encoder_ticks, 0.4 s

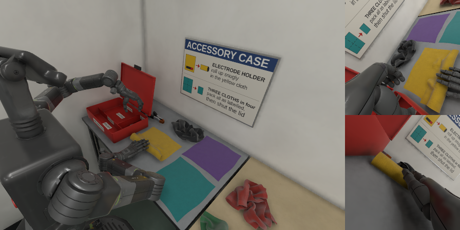R joints 51 3 -104 97 -22 -100 102, 415 83 771, 55 -2 -84, 83 -3 55, 30, tips 56 104 74, 27 144 97, 4 153 102, -18 145 98, -40 122 85. L joints 87 55 -69 111 79 -71 22, 486 184 1023, -1 0 -100, -83 56 1, 60, tips 15 -9 124, 21 -84 125, 4 -84 125, -13 -85 122, -28 -86 109. Torso joints 274. Base. Camera -5 -537 1559, 64 54 -55, 67 -74 5
2634,2084,868,3152,1796,906,3209,30,56,104,74,27,144,97,4,153,102,-18,145,98,-40,122,85,3034,2677,1261,3314,2947,1235,2293,60,15,-9,124,21,-84,125,4,-84,125,-13,-85,122,-28,-86,109,274,0,0,2048

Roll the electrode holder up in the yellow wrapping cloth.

2635,2085,873,3133,1798,927,3212,30,56,103,75,27,143,97,4,153,103,-18,144,98,-40,122,86,3034,2677,1261,3313,2947,1235,2293,60,15,-10,124,21,-83,125,4,-84,125,-13,-85,122,-28,-86,109,274,0,0,2048
